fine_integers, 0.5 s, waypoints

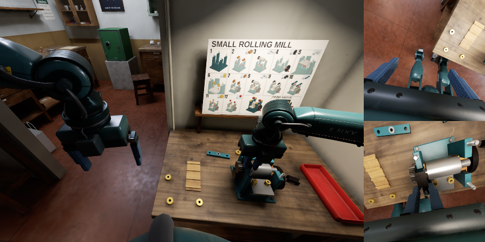R 354 -272 149, 0 0 -100, -21 -98 0, 20. L 330 130 270, -1 0 -100, 0 -100 0, 110. Base. Camera 115 -10 548, 78 -9 -61, -12 -99 0
35380,-27164,14869,-31242,3250,19,2042,33033,13011,26986,31382,3,-88,11000,0,0,0

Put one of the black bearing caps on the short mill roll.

35380,-27164,13469,-31244,3295,-18,0,33008,12994,27033,31428,5,31,11000,4,-36,3
